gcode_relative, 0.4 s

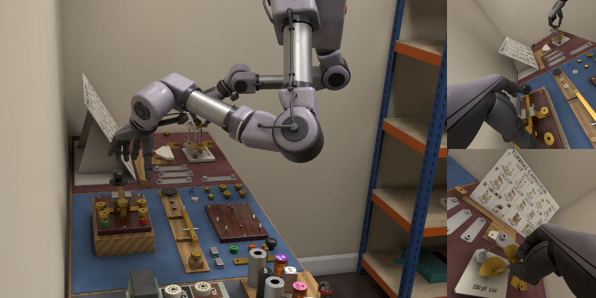R 350 -358 131, 16 -14 -98, 97 19 14, 10, tips 20 30 124, 21 58 124, 5 53 122, -12 43 56, -28 40 50. L 370 285 210, 3 -4 -100, -64 77 -6, 96, tips 15 12 123, 26 -105 124, 5 -106 125, -16 -106 122, -40 -102 103. Base. Camera -25 1492 721, 14 -93 -34, -98 -17 5

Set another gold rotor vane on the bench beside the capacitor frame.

T1 G91 G1 X0.4 Y-0.8 Z6.3 A-0.2 B-0.1 C20.5 S0.0
